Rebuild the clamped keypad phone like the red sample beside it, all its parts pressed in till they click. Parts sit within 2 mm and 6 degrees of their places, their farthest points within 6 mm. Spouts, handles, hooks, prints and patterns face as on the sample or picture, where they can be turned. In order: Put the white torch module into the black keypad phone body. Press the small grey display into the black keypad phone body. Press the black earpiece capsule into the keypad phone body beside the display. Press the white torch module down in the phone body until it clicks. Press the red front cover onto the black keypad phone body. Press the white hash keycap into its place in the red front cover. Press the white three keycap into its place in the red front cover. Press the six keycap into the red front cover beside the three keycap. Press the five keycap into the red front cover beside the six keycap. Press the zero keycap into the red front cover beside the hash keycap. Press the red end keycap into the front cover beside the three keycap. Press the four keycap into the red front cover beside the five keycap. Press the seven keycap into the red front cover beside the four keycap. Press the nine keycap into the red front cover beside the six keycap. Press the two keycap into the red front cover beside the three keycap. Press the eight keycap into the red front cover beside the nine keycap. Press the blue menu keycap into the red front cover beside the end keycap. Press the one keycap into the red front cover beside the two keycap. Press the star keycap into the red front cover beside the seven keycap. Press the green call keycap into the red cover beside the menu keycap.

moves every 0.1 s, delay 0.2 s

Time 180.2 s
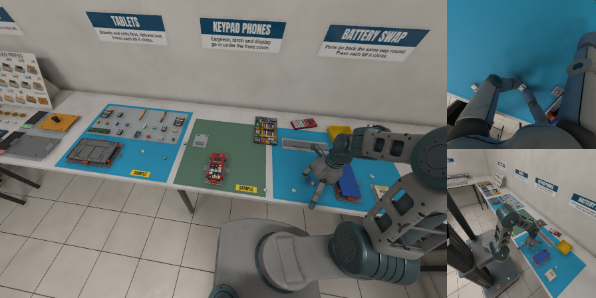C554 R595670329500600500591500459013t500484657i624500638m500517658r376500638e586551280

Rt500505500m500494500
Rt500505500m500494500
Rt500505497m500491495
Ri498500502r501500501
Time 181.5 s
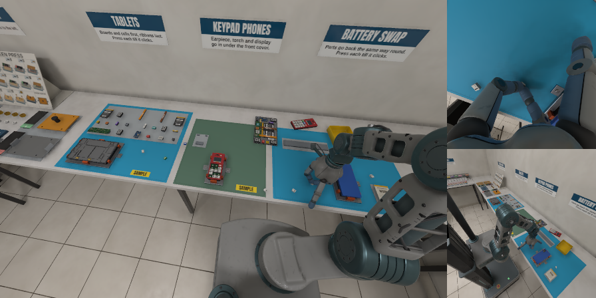C554 R595669329500600500591500459000t500492656i618500643m500507656r381500643e586551280

Rt500509495i497500502m500485491r503500502
Rt500510495i500500499m500484490
Rt500510494i501500499m500483489r502500502
Rt500511493i498500501m500482488
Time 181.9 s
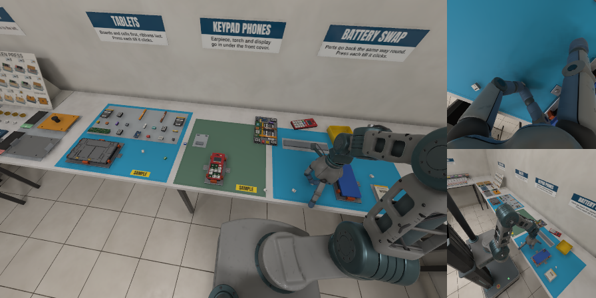C554 R595669329500600500591500459000t500493656i615500646m500507656r386500646e586551280

Rt500512493m500480487r502500502
Ri496500503
Rt500513492m500479486r500500499
Rt500514492i498500502m500478485r498500499
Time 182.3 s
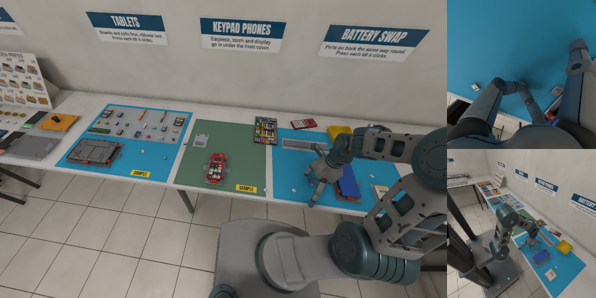C554 R595669329500600500591500459000t500493656i613500647m500506656r388500648e586551280

Rt500515491i498500501m500477484r500500499
Ri498500501m500476483r503500502
Rt500516490m500475482r502500501
Ri498500501m500474481r504500502
Rt500517489m500473480r503500502
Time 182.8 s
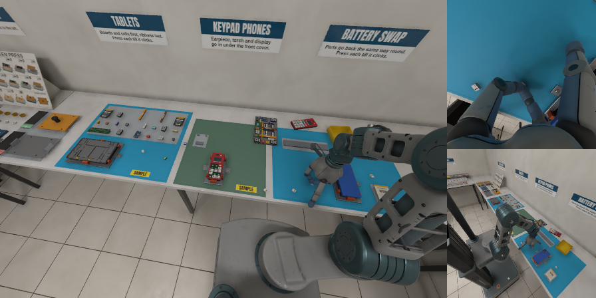C554 R595669329500600500591500459000t500493656i609500649m500506656r389500648e586551280

Rt500518488i498500501m500472479r503500502
Rm500471478r502500502
Rt500519487i498500501m500470477r502500501
Rt500520486m500470476r502500501
Ri498500501m500469475
Rt500521485i498500501m500468474r502500501
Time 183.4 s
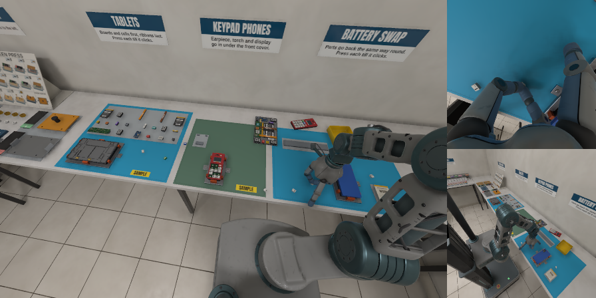C554 R595669329500600500591500459000t500493655i606500651m500506655r394500651e586551280

Rm500467473
Rt500522484i498500501m500466472r502500501
Rt500523484i498500501m500466471r502500501
Rt500523483i498500502m500465470r502500501
Rt500524482m500464468r502500501
Ri498500501m500463468r502500501
R500497500t500525481i498500501m500462466r502500501
R499491500t500526480i498500501m500462465r502500501
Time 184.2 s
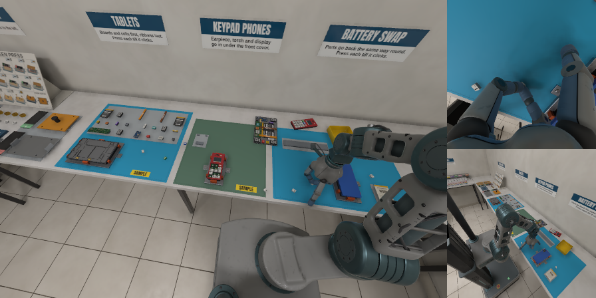C554 R595669329500600500591500459000t500493655i603500653m500506655r397500653e586551280

R492478501500495500500i498500501m500461464r502500501
R483468501500489500500t500527480m500460463r502500501
R473471502500485500500t500527479i498500501m500460462r502500501
R465481503500482500500t500528478i498500501m500459460r502500501
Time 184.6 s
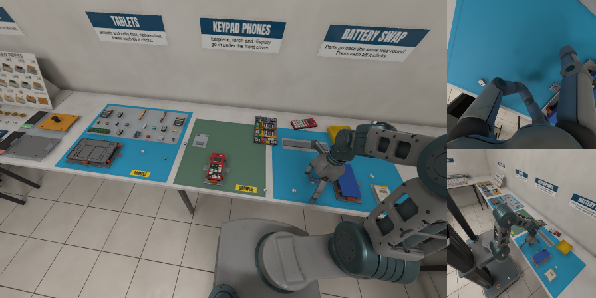C554 R593663329500600500593500463000t500494655i601500654m500506656r399500654e585550276

R461491503499481501500r502500501
R461497502499481501500i498500501r502500501
R462500502500481500500
R461500503500481500500
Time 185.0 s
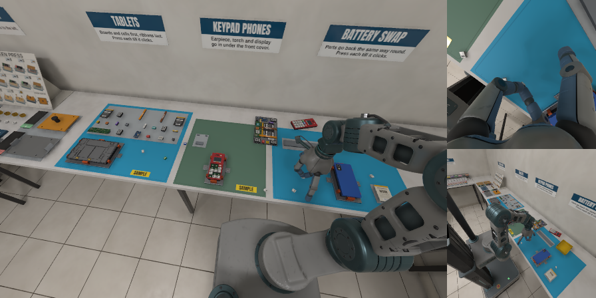C554 R578655329500600500599500489000t500494655i599500655m500506656r401500655e582548271

R461500503500481501500
R461500503500481501500
R462500503500481500500
R462500503500481500500
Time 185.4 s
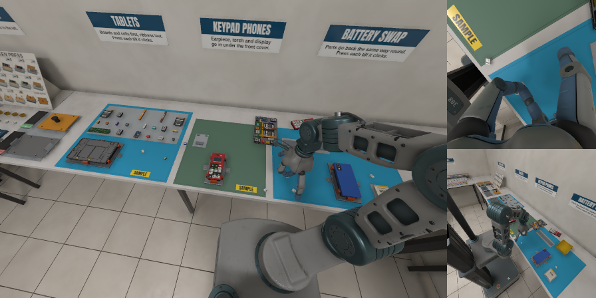C554 R561655330500600500598500518000t500494655i598500656m500506656r402500655e579548274

R461500503500481501500
R461500503500481501500
R461500503500481500500
R462500503500481500500r501500501
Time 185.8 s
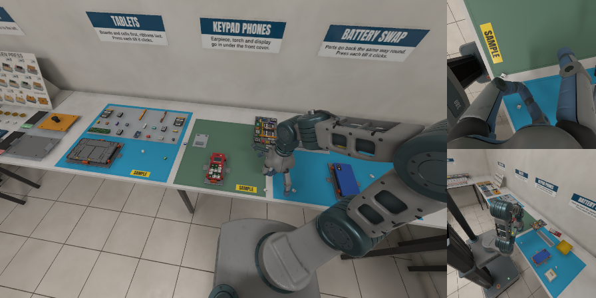C554 R545655331500600500589500545000t500494655i598500656m500506656r402500655e575548280

R462500502500481501500
R462500502500482501500
R461500503500482500500
R461500503500481500500
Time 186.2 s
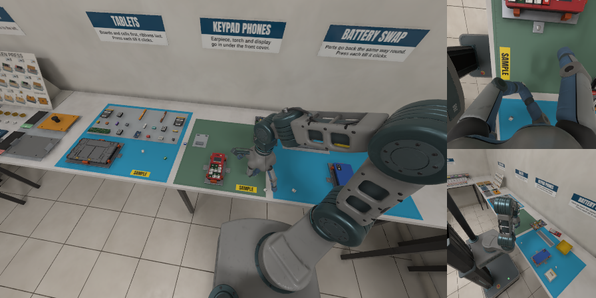C554 R528655332500600500573500568000t500494655i598500656m500506656r402500656e568549287

R462500503500481500500
R462500503500481500500
R462501503500481501500e477507513
R462502503500481501500e477508512
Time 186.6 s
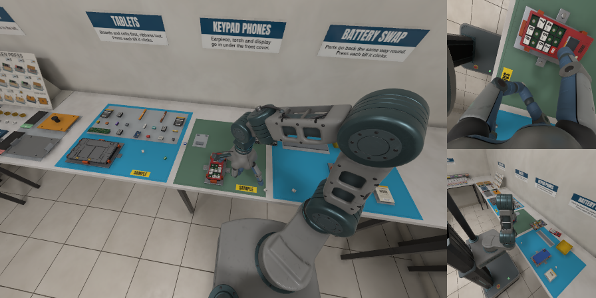C554 R511655333501600500551500586000t500494655i598500656m500506656r403500656e559550295

R466503502500481501500
R470505502500482500500
R480507501500487500500
R489506501501492501500
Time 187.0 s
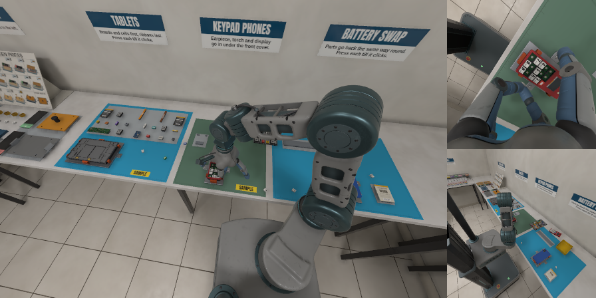C554 R496656334500600500525500597000t500494655i598500656m500506656r403500656e548552300

R495504501501496501500
hold
hold
hold
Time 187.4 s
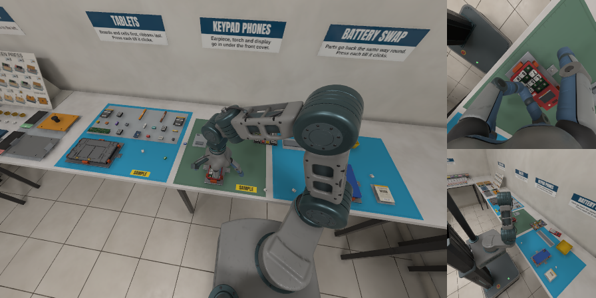C554 R491658335500600500514500599000t500494655i598500656m500506656r403500656e543554303

hold
hold
R500503499
R500506499
R500507500
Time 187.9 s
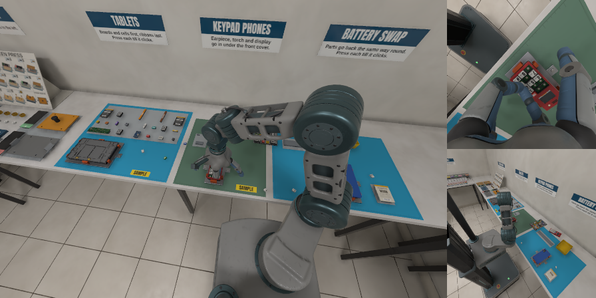C554 R491658335500600500514500599000t500494655i598500656m500506656r403500656e543554303

R500506500
R500505500
R500506499
R500509499
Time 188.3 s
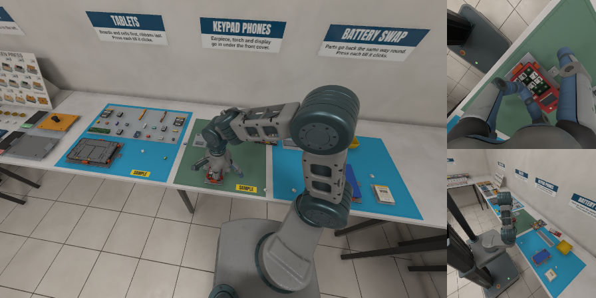C554 R491661335500600500514500599000t500494655i598500656m500506656r403500656e542554304

R500512499
hold
R500511499
hold
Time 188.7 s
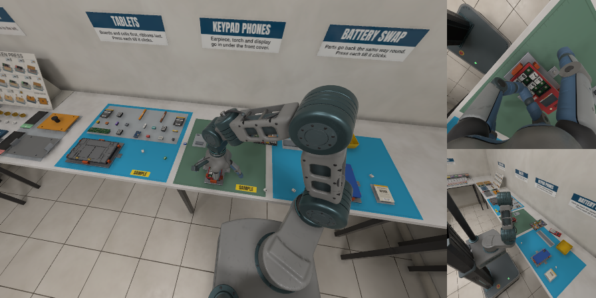C553 R491662335499600501514499599000t500494655i598500656m500506655r403500656e541554304

hold
R500505499
R500500499m500459461
R500499499t500521485i507500497m500468473r493500496
Rt500506496i517500490m500488492r485500491
Rt500495502i521500486m500505501r479500486
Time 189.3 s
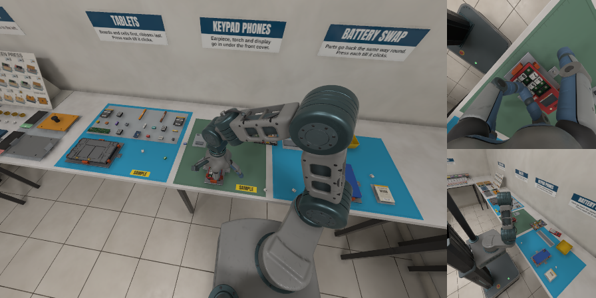C554 R491661335500600501514499599000t500494655i598500656m500506655r403500656e542554303

Rt500494502m500507502r482500488
Ri513500490r488500491
Rt500494503r492500493
R500500500t500494503m500505502
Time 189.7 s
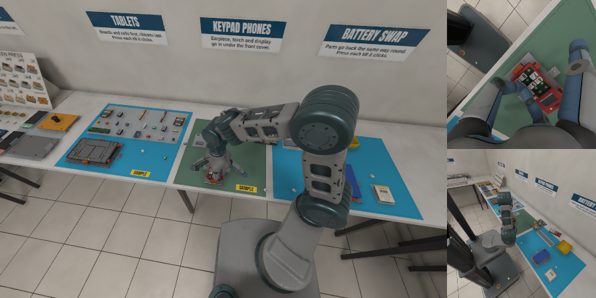C554 R491661334500600500514500599000t500492655i617500644m500508656r384500645e542554304

R500499500t500493503m500506502
R500496500t500493503m500506503
R502493500t500491502m500508502
R512489501t500495500m500504500
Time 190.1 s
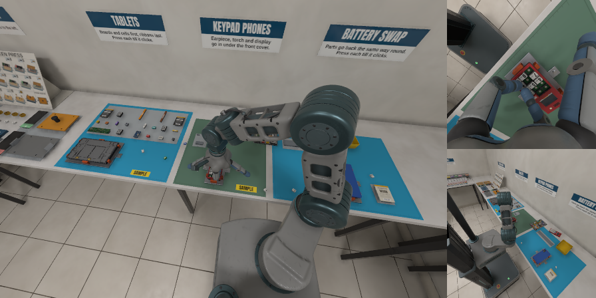C554 R491661334500600500514500599004t500489657i624500638m500512657r376500638e542554303

R525488501500499500500t500500499m500501499
R540491500
R552494500499499500500
R557497500499499500500
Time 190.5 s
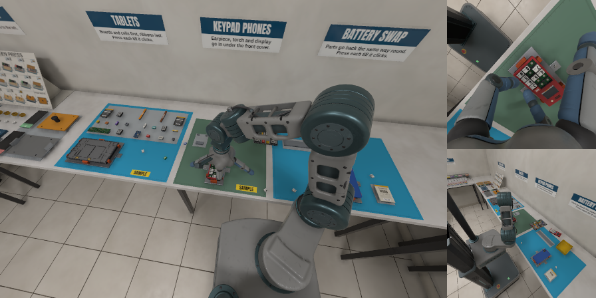C554 R496657335500600500513500599017t500481658i624500638m500517658r376500638e547552301

R557499501500498499500
R556500500
R556500500500499499500
R557500501500499500500
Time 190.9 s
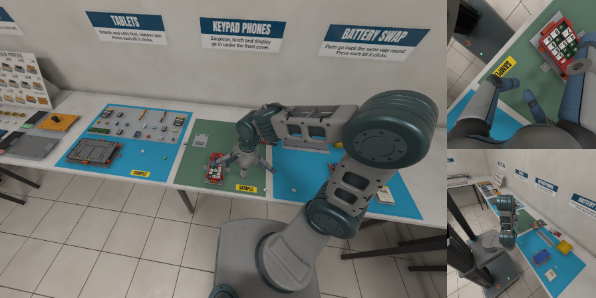C554 R519655335499600500511500599015t500483658i624500638m500517658r376500638e562549293

R557500501
R557501500500499499500
R557500500
R557500500500499499500
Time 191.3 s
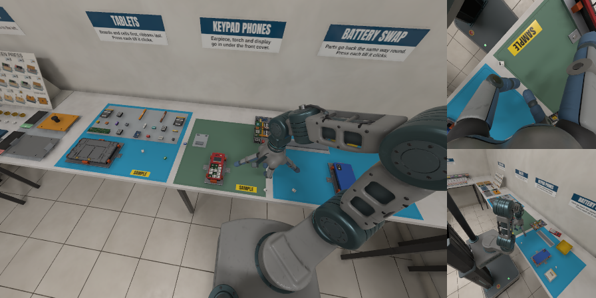C554 R544655335499600500510500600015t500483658i624500638m500517658r376500638e573548284

R556500501500498499500
R556500501
R557500501500499499500
R557500500500499499500
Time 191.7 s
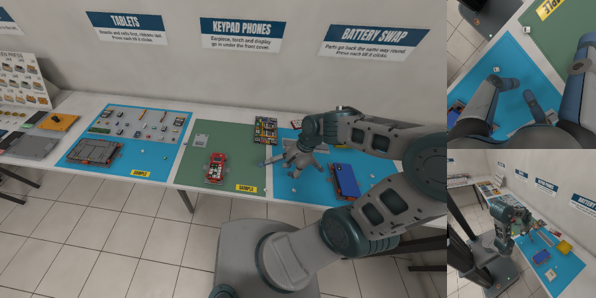C554 R568655336499600500507500600015t500483658i624500638m500517658r376500638e579548278

R556500501500499499500e515504502
R556500501500499499500
R557500500500499499500
R557500501500499499500
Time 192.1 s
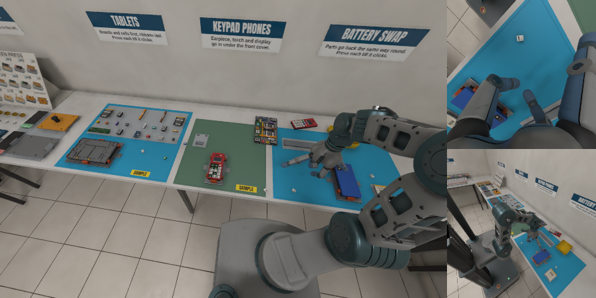C554 R593655336499600500506500600015t500483658i624500638m500517658r376500638e584549277

R556500501500499499500
R556500500500499499500
R556500501500498499500
R557500501
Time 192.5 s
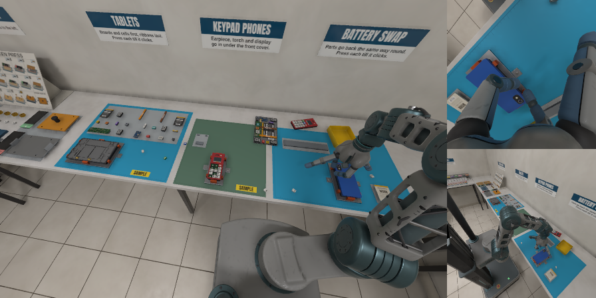C554 R618655337499600500504500600015t500483658i624500638m500517658r376500638e592552281

R557500500501499499500
R556502500501499499500
R555504501e530521510
R550504502500499499500
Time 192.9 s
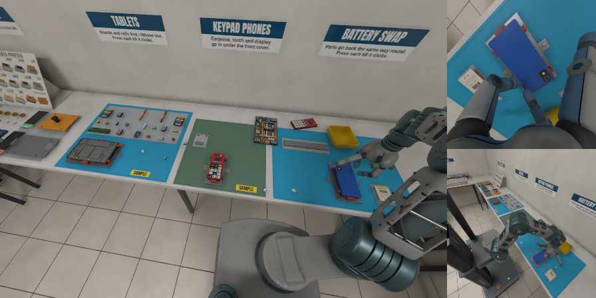C554 R642655337499600500501500600015t500483658i624500638m500517658r376500638e603557286

R543505500500499499500
R529515501
R517525501
R507519501
